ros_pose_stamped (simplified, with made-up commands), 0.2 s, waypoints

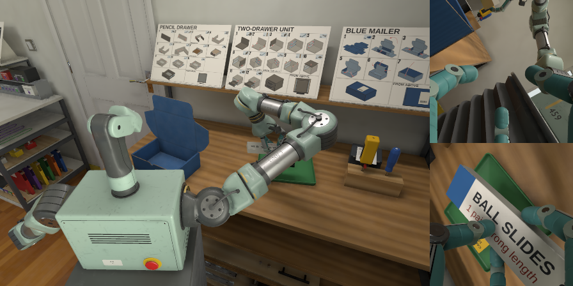R 412 -444 176, 5 -49 -87, -6 87 -49, 36, tips 0 -16 141, 33 14 145, -25 8 144. L 302 42 80, -5 -98 17, 4 16 99, 60, tips 0 38 146, 33 -19 147, -33 -19 146. Base. Camera -441 -265 738, 84 6 -53, 4 -100 -4
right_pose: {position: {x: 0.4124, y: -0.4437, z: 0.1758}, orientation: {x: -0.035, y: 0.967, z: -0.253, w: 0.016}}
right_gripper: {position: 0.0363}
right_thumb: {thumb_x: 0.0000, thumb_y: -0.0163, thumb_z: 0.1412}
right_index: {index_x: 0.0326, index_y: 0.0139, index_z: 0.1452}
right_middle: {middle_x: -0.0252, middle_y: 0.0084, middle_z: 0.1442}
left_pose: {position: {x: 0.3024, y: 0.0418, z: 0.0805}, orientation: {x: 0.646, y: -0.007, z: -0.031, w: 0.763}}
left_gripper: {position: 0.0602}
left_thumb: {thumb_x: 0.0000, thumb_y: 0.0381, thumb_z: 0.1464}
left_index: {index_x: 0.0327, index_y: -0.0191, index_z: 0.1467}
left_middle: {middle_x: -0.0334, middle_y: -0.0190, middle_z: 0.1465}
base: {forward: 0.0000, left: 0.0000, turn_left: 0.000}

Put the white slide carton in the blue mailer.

right_pose: {position: {x: 0.3868, y: -0.3956, z: 0.2206}, orientation: {x: -0.125, y: 0.962, z: -0.238, w: 0.048}}
right_gripper: {position: 0.0217}
right_thumb: {thumb_x: 0.0000, thumb_y: -0.0154, thumb_z: 0.1405}
right_index: {index_x: 0.0102, index_y: 0.0076, index_z: 0.1378}
right_middle: {middle_x: -0.0022, middle_y: 0.0054, middle_z: 0.1352}
left_pose: {position: {x: 0.3025, y: 0.0417, z: 0.0802}, orientation: {x: 0.646, y: -0.007, z: -0.031, w: 0.763}}
left_gripper: {position: 0.0606}
left_thumb: {thumb_x: 0.0000, thumb_y: 0.0382, thumb_z: 0.1464}
left_index: {index_x: 0.0326, index_y: -0.0190, index_z: 0.1468}
left_middle: {middle_x: -0.0331, middle_y: -0.0189, middle_z: 0.1464}
base: {forward: -0.0001, left: -0.0001, turn_left: 0.000}
